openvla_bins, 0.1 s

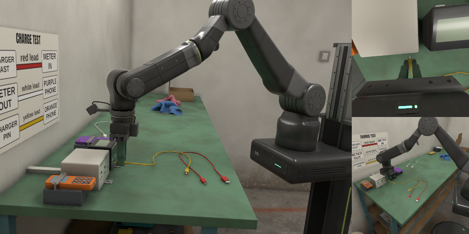R -156 125 891, -5 98 21, 1 -21 98, 10. Base. Camera 368, 6 -98 -21

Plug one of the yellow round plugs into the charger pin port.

128 128 128 128 128 128 0 128 128 128
